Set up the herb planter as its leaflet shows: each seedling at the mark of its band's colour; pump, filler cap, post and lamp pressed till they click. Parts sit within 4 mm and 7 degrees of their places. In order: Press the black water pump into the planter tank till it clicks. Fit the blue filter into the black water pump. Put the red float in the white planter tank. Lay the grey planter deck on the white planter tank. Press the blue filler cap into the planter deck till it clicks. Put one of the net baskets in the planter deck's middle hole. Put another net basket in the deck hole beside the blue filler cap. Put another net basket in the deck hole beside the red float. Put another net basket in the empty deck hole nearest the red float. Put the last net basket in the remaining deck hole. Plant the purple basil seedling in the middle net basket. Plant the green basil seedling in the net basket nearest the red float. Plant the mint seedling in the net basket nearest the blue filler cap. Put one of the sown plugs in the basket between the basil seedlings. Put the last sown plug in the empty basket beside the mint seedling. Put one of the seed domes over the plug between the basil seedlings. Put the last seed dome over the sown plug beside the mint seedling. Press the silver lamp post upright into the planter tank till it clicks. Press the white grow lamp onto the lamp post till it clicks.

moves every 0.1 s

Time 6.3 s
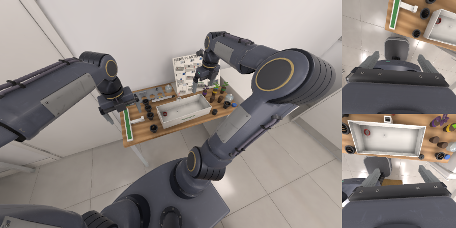C554 R545606370500600500586500550110e558535293 L453601318500600500586500550110e433532243

R500499499 L500499499
B502498496
B508491484
R500500499 L500500499 B516483469
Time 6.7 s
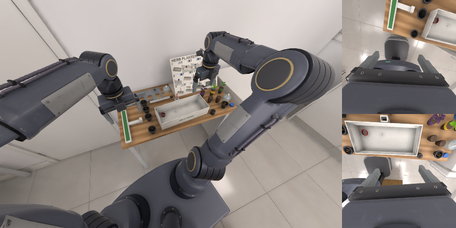C554 R545606370500600500586500550110e558535295 L453601319500600500586500550110e433532245

B523475455
B528468444
B531464436
B533461431
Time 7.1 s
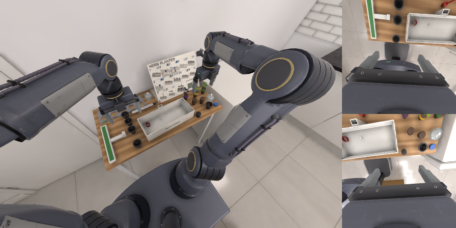C554 R545606370500600500586500550110e558535294 L453601318500600500586500550110e433532244

B532462433
B530464436
B527468444
B523474453
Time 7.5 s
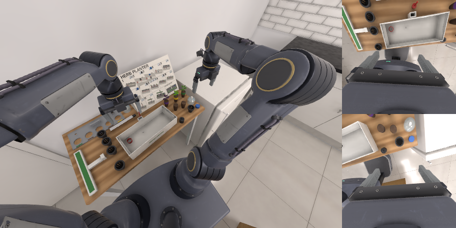C554 R545606369500600500586500550110e558535293 L453601318500600500586500550110e432532243

R499499499 B516483468
B509491482
hold
hold
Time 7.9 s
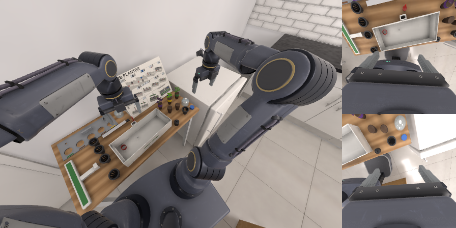C554 R544606369500600500586500550110e558534292 L452601318500600500586500550110e432532242

hold
hold
hold
hold
hold
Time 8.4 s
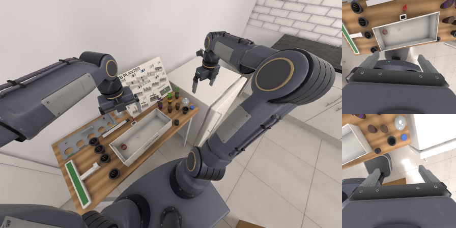C554 R545606370500600500586500550110e558535294 L453601318500600500586500550110e433532243

R493508497500499500460
R486518496500496500460
R478529495500491500460
R471538493500487500500
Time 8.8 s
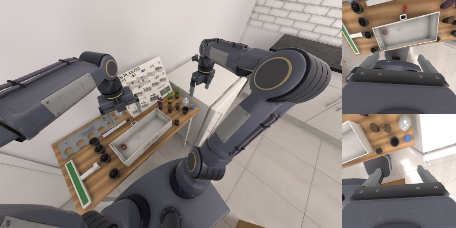C554 R539614369500600499583500556096e558535296 L453601318500600500586500550110e433532243

R469542492501485500462
R470542491501485500500
R470541490500485500500
R470542488500485501500
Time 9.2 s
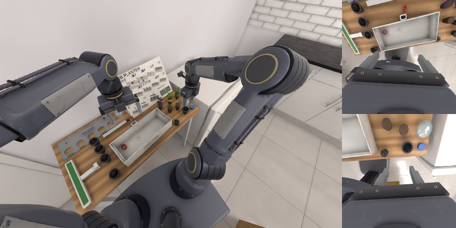C554 R526633365501600499568500573058e556537304 L453601318500600500586500550110e433532243

R471540484501485501500
R471539480501485500500
R475538479500487500500
R482536483500491500500
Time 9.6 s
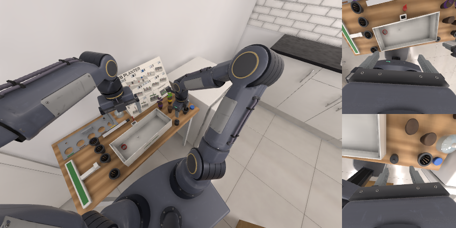C554 R514651358500600500550500586058e553541313 L453601318500600500586500550110e433532243

R490529489500495500500
R497519496
R500509499
R500504499
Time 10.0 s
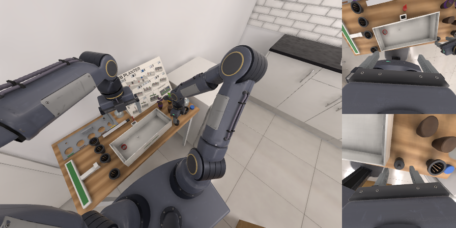C554 R511661355500600500546500589058e550544320 L453601318500600500586500550110e433532243

hold
R500500499
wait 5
R500498498
hold
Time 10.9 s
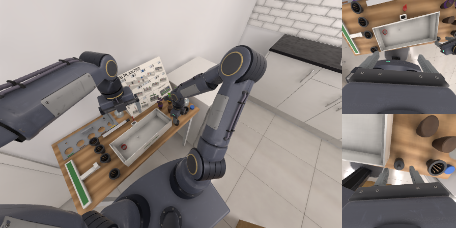C554 R511661355500600500547500588058e550544320 L453601318500600500586500550110e433532243

R500499498
hold
hold
R500507500501500501500
R500515500
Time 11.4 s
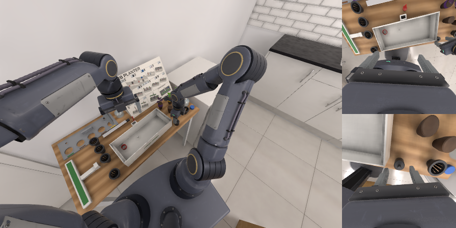C554 R511662355500600500547500588058e550545321 L453601318500600500586500550110e433532243

R500522499
R500525499
R500520499
R500511499500500500467
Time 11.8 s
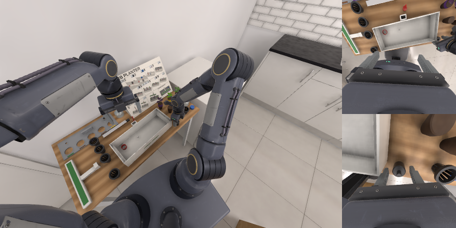C554 R511672355499600500547500588058e547549327 L453601318500600500586500550110e433532243

R500505499
R500502499
hold
hold
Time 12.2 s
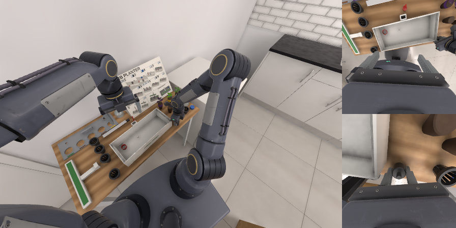C554 R511674355499600500547500588035e546550329 L453601318500600500586500550110e433532243

hold
hold
hold
R500489499 L491504501500503500460
R499477499 L481510503500507500460
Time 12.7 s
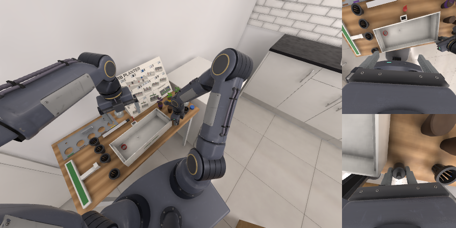C554 R511671355499600500547500588035e547549327 L450603319500600499588500548110e432532243

R498464499 L470516505500511500460
R496454499 L461521507500514500500
R488452496 L456524509501516500460
R477458492 L456526509501517500460
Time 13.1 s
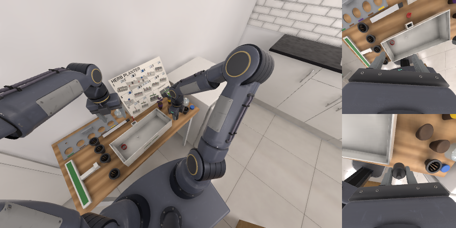C554 R508652355499600500547500588035e550542316 L433612323500600500596500527069e427534247

R464473488 L457526509500517500460
R455485483e487501507 L456526509500517500472
R452494481 L457526509501517501500
R453498480 L459525508501517501500
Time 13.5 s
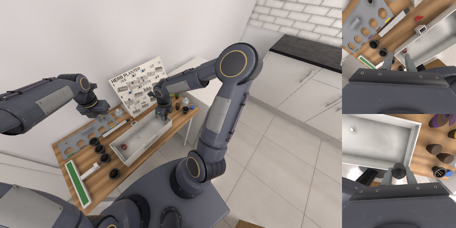C554 R488647348500600500547500588035e545541316 L414624327500600500600500501034e420538253

R452499478 L458526508500517500500
R453498478 L458526508500516500500
R454498478 L459526509501516500500
R453498477 L458526509501517501500
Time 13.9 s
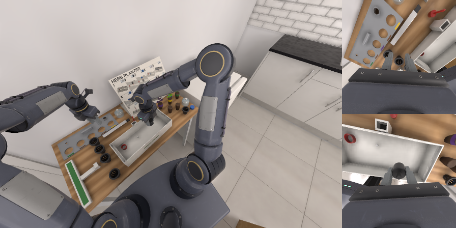C554 R467646338500600500547500588035e532543321 L396636331501600500597499476034e412545260

R454498477 L458525508501517501500
R455499477 L457525508500517500500
R461505480 L457525509500517500500
R470511484 L458525509501517501500
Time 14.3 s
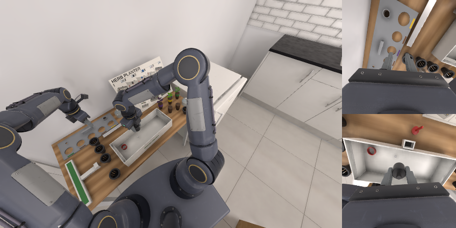C554 R449648329500600500547500589035e517547323 L377648336501600499588499452034e402556267

R485513491 L460525508501517501500
R496513497 L461526507500516500500
R501509500 L467529507500515500500
R501504500e499504504 L476529505501512501500
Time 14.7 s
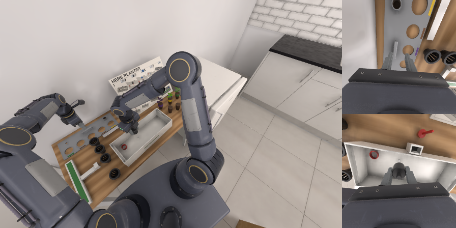C554 R447653328500600500547500588035e511549324 L361660339501600499574499432034e393571273

R501501499e500503504 L487524502501507501500
R501500499 L497516500
L501507500
hold
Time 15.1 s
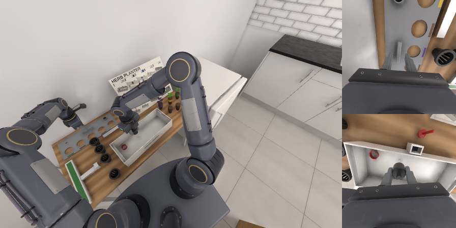C554 R446653328500600500547500589035e511550325 L359667339500600500571500430034e391576274

hold
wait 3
R502499500 L503499499
hold
hold
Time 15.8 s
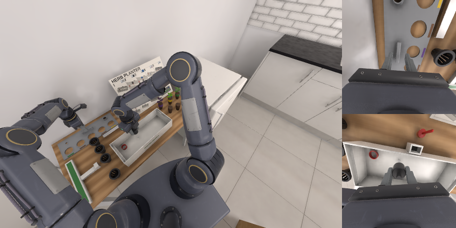C554 R447653328500600500547500588035e512550325 L359667339500600500571500430034e391576274

hold
R501508500
R502517500
R502526500
